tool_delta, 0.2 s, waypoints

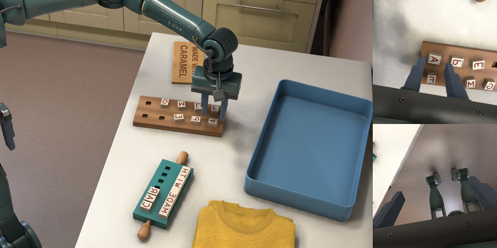R -326 796 680, 0 100 0, -80 0 -60, 110. L 104 1059 1070, -1 100 0, -97 -1 23, 34. Camera 1120, 3 72 70, 100 -4 0

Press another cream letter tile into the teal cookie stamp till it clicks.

R500500500500500500500 L502500522500500500500
